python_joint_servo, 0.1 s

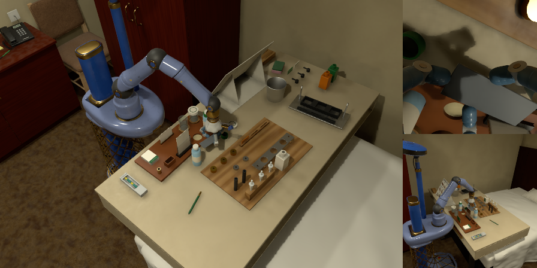R joints -19 39 -2 93 2 49 115, 540 157 939, -1 1 -100, -16 -99 -1, 48, tips 0 -32 134, 28 15 133, -28 16 134. Torso joints 580. Base. Camera 1343 -759 2332, -47 48 -74, 75 66 -5
arm.servo_j([-0.335, 0.682, -0.034, 1.618, 0.043, 0.847, 2.015])
arm.gripper.move(0.048)
arm.move_thumb(0.000, -0.032, 0.134)
arm.move_index(0.028, 0.015, 0.133)
arm.move_middle(-0.028, 0.016, 0.134)
torso.move(0.580)
base.move(0.000, 0.000, 0.000)

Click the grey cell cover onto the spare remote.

arm.servo_j([-0.331, 0.620, -0.045, 1.613, 0.046, 0.914, 2.018])
arm.gripper.move(0.033)
arm.move_thumb(0.000, -0.030, 0.133)
arm.move_index(0.023, 0.013, 0.132)
arm.move_middle(-0.023, 0.013, 0.133)
